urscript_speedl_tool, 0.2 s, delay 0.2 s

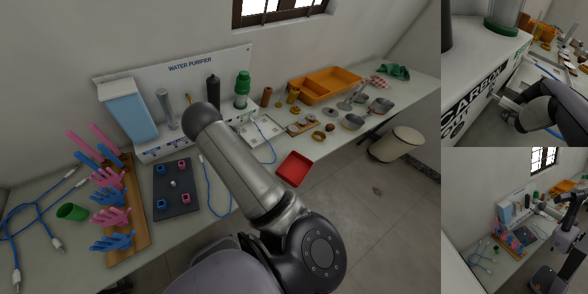R 49 600 546, -22 88 41, 88 0 47, 0, tips 14 32 103, 14 43 103, 6 38 53, -8 36 47. Base. Head -29 53. Camera 623, 0 80 60, 100 0 0

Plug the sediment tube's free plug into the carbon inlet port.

speedl(in_tool([-0.002, 0.001, -0.010, 0.00, 0.00, 0.00]), a=5)
rq_move(255)
set_thumb([0.000, 0.000, 0.000])
set_index([0.000, 0.000, 0.000])
set_middle([0.000, 0.000, 0.000])
set_ring([0.000, 0.000, 0.000])
set_base([0.000, 0.000, 0.00])
set_head([0.00, 0.00])
